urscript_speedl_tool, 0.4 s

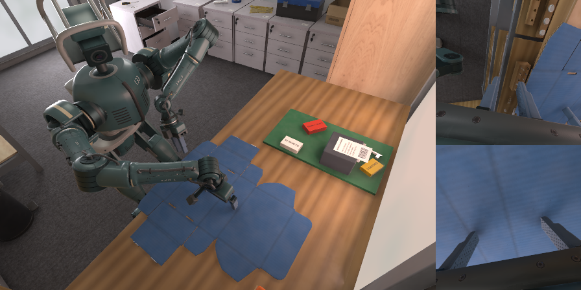R -34 746 438, 11 98 16, -80 -1 60, 110. L -195 759 678, 23 92 -32, 74 -38 -55, 30. Base. Camera 1587, -4 74 67, 100 6 0

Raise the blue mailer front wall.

speedl(in_tool([0.008, 0.003, 0.027, 0.00, 0.00, 0.02]), a=5) # right
rq_move(0) # right
speedl(in_tool([0.005, 0.017, 0.050, 0.00, -0.01, 0.01]), a=5) # left
rq_move(185) # left
set_base([0.000, 0.000, 0.000])
